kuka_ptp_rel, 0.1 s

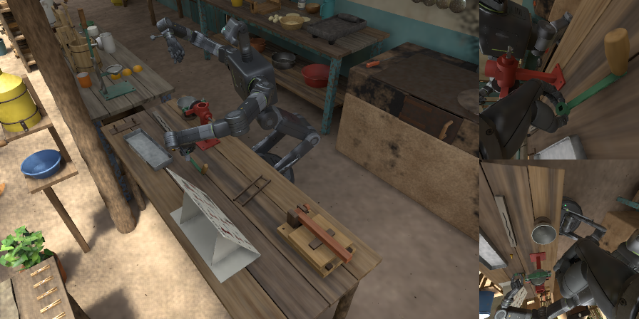R joints 106 71 -61 101 -43 104 -13, 398 -254 331, 20 92 -34, -47 -21 -86, 0, tips 21 44 80, 17 48 124, 6 44 75, -10 40 66, -22 39 60. L joints 110 48 -114 72 -35 90 29, 507 252 82, 19 -43 -88, 92 39 1, 22, tips 16 -27 124, 24 -65 125, 7 -63 125, -10 -43 56, -22 -42 51. Torso joints 184. Base. Camera 668 1556 1171, -24 -70 -67, -93 37 -5

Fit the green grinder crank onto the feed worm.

L: PTP_REL {A1 -0.50, A2 2.66, A3 1.59, A4 0.99, A5 2.04, A6 -1.94, A7 -1.11}
L: GRIP(7.4)
L: SET_index({index_x -0.3, index_y 0.0, index_z -1.0})
